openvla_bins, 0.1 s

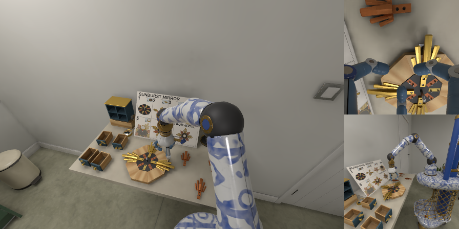R -33 205 779, -1 78 62, -71 43 -55, 45, tips 0 -31 133, 26 15 132, -26 15 133. Base. Camera 716, 0 -78 -63

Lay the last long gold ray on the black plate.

152 125 130 129 139 139 82 128 128 128 128 128 128 128 128 128 128 128 128
